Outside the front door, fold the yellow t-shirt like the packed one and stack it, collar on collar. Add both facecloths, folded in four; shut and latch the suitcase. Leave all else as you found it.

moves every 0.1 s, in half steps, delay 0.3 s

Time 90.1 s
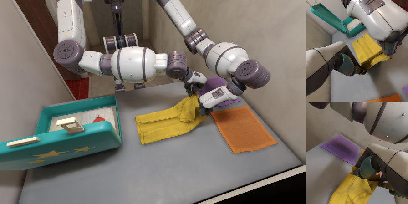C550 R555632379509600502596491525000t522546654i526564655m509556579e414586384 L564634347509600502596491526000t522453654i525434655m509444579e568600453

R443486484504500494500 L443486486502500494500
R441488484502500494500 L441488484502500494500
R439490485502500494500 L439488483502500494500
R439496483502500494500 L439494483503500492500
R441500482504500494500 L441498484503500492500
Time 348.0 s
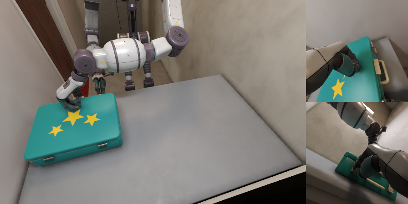C550 R427657395524547415513412454000t520550653i530563655m506563653e371632557 L406639362499600500581501559000t520448652i530438654m506439653e532587424

R487482519t503511497 L506474504e509476493
R487482517t502504499i500497499m500499500 L502464504e506480494
R489486515t502501500i500499500m500500501 L502470504
R489488511t501500499i500499499 L502476504
Ri500499499 L502486502
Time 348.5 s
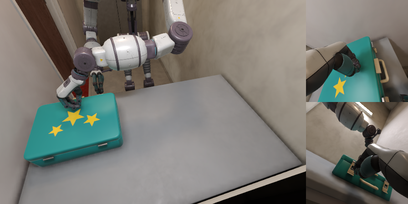C550 R423652401524547415513412454000t520551653i530563654m506563653e368628563 L407636362500600500581500559000t520448652i530437654m506439653e534580421

R498500502 L502498500
Lt503485494i500511496m500503499
Lt502492497i500506498m499500500
R500502500 Lt501500499i500501499m499498501
Lt501502500i500499500m499497501
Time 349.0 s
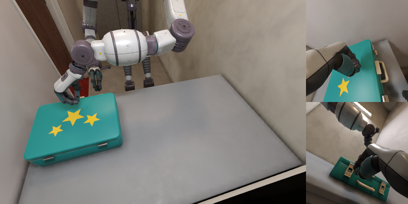C550 R421649403524547415513412455000t520550652i530564654m506563654e367625565 L408630363500600500581500559000t520448652i530437654m506439653e536577420

R500502502 Lm500498501
R502502504 L498504502t501500500
Rt501502500 Li500501500
Lt501492497i500506498m500503499
Lt503483493i499512495m501506497
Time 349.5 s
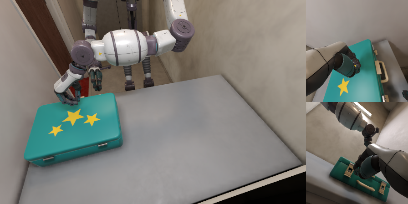C550 R421649403524547415513412455000t520550652i530564654m506563654e367625565 L408630363500600500581500559000t520450652i531435655m505436654e535577420

Lt503480492i499513494m501506497
R498500500t501499500i500502501m500504500 L504498500t502487495i499507497m501501499
R496496502502500500500t501482502i500519503m499521503 L512490505500498502500t501511502i500486503m499484503
R496490502504500500500t501466503i502540502m500542502 L517484509498498504500t501534504i502460504m499460503
R498488502504500500500t502461501i499543500m500543500 L523480514498496504500t499549502i501454502m500454503
R496488504504500502500t501466499i499529498 L525476514498496504500t500543500i499468499m501469499
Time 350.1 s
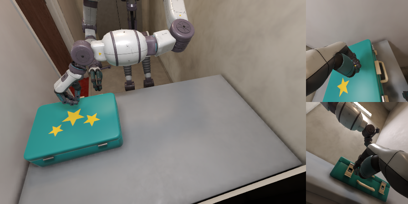C550 R421649403524547415513412454000t520550653i530565654m506563654e367625566 L408630363500600500581500559000t520447651i531437654m506438653e536577420

R494486504504500502500t500480498i499515498m500514498 L527474514498496504500t500524498i498481497m501485498
R494486502504500500500 L527472516498496504500m500493498
R494484502506500500500t500498499i500503499 L531472518498494504500
R492484503506500502500 L535472519496494504500e543492509
R492482503506500502500 L539472519496494504500e547492510
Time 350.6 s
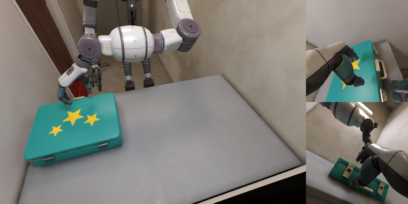C550 R420646404524551417514414451085t522505654i530610655m505611655e367624567 L414624366497600498579504561084t520496653i531391656m506392656e544577422

R492480503506500502500 L541472521498494504500i499500500
R492482503506500502500 L542476523498494504500t501499501i499501500
R492478501506500502500 L542474523496494506500
R492480501508500501500 L544478523496494506500
R492480503508500501500 L546482523496492506500
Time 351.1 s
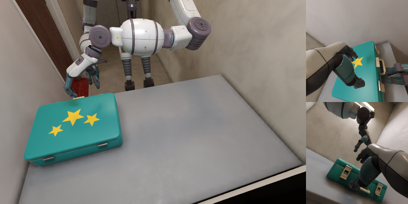C550 R418641405523556420515417446089t522503653i530613654m505613655e366622570 L424615372493599493574510566092t521498653i530386655m506387655e559577426

R490478503506500502500 L546482523496490506500
R492478503506500502500 L546486525494492506500e550504528
R492480501506500502500 L546486525494492506500
R492480501506500502500 L548486526494490506500
R492482503506500502500 L546488525494490506500
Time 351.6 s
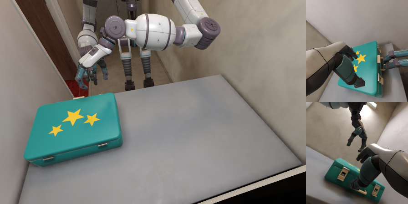C550 R416636406523561424517421441089t522503653i530613654m505613655e366621571 L435610377488599488569517570090t522497654i530387655m506387655e570579432

R492482503506502502500 L544488523494492506500
R492482501506502502500e516506503 L544490523494492504500
R494482502506500502500e508504501 L542492523496492504500
R492484501506500500500 L541494521496492504500
R494488502504500500500 L537498517496494504500
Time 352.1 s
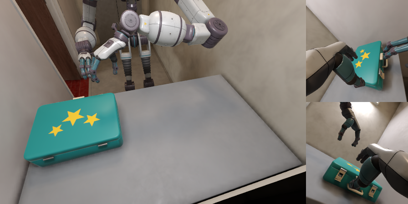C550 R413631407521566427518424437089t522503653i530613654m505613655e366621572 L448606383484597480562526574090t522497654i530387655m506387655e583582441

R494486502504500502500 L533498516496494504500
R494488502504500502500 L531498516496494504500
R496488500504500500500 L529498514496494504500e526502526
R498492500 L519500511
L510500505498498500500
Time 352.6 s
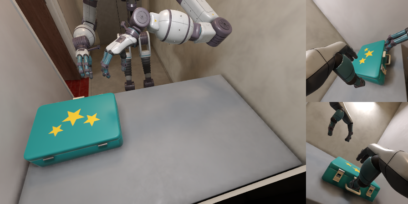C550 R411627407520569431519428433089t522503653i530613654m505613655e367621571 L458604389481595475556532577090t522497654i530387655m506387655e593585450

hold
hold
hold
hold
hold
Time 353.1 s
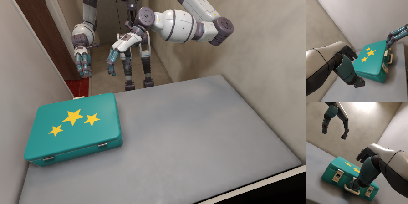C550 R411625407520571432519429432089t522503653i530613654m505613655e367621571 L463604391481594471553535578090t522497654i530387655m506387655e597585455

R500498500 L502500500
hold
hold
hold
hold
hold
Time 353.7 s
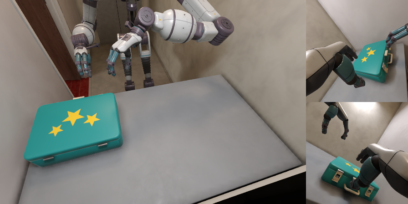C550 R411625407520570432519429432089t522503653i530613654m505613655e367621571 L463604391481594471553534578090t522497654i530387655m506387655e597585455

hold
hold
hold
hold
hold
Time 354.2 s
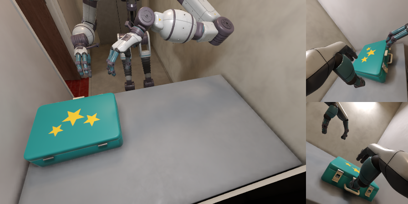C550 R411625407520570432519429432089t522503653i530613654m505613655e367621571 L463604391481594472553534578090t522497654i530387655m506387655e597585455

hold
hold
hold
hold
hold
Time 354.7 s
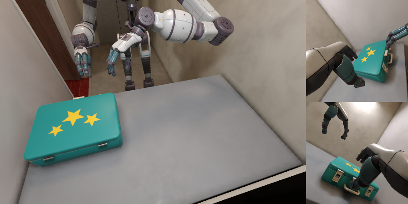C550 R411625407520570432519429432089t522503653i530613654m505613655e367621571 L463604391481594472553534578090t522497654i530387655m506387655e597585455

done
